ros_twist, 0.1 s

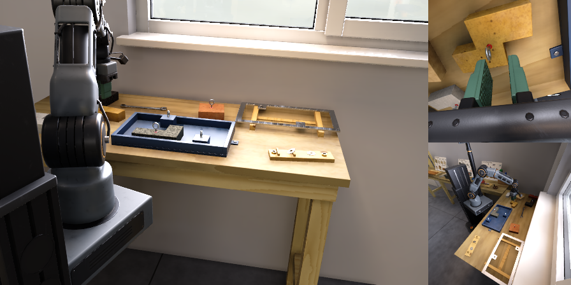R 469 286 96, 0 -1 -100, 3 -100 1, 24. Base. Camera -496 -576 497, 83 39 -41, 44 -90 4

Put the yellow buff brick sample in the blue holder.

twist: {linear: {x: 0.010, y: 0.042, z: -0.017}, angular: {x: -0.03, y: 0.01, z: 0.10}}
gripper: {position: 0.024}
cmd_vel: {linear: {x: 0.000, y: 0.000}, angular: {z: 0.00}}
